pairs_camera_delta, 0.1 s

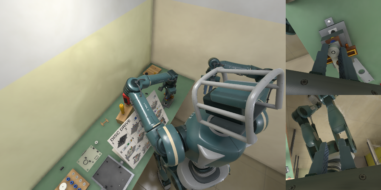R 452 -17 959, -2 92 39, 100 4 -4, 20. L 186 2 1029, 1 60 80, -36 -74 56, 20. Base. Camera 958, -1 -60 -80

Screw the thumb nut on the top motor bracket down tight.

R: position x=+0 y=+0 z=+0 | L: position x=-1 y=+0 z=+0 rotation rx=+0.4 ry=+16.5 rz=+22.0 grip=-19 | base forward=+0 left=+0 turn_left=+0.0
